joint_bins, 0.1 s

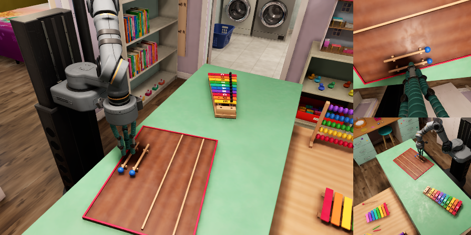R joints -5 51 17 118 -11 52 -100, 438 -204 62, 3 1 -100, 62 -78 1, 21. Torso joints 704. Base. Camera 876 -710 665, -36 73 -58, 89 46 2

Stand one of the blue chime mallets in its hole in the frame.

129 128 129 128 127 127 126 42 128 128 128 128
